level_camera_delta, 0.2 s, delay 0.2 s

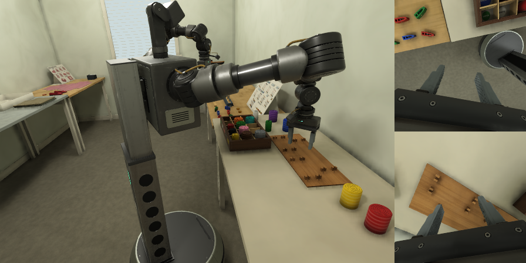R 393 442 813, 0 100 0, -73 0 68, 70. L 36 279 1460, 0 100 0, -39 0 -92, 62. Base. Camera 571, -3 41 91, 100 7 0

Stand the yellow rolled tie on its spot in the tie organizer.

R539500400500500500500 L500500500 B500500500
